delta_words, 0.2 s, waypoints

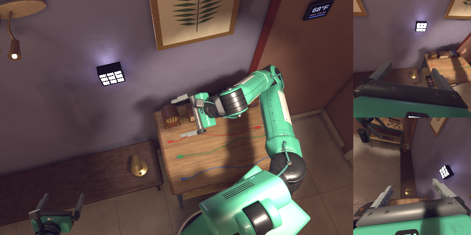R -28 842 424, -80 60 5, -23 -38 89, 110. L -428 937 175, -4 52 85, 100 8 -1, 110. Base. Camera 2381, -4 89 45, 100 5 0

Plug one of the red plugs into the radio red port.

R down 60 away 20 tipnear 4 ccw 6 L right 2 away 2 tipaway 0 B500500500
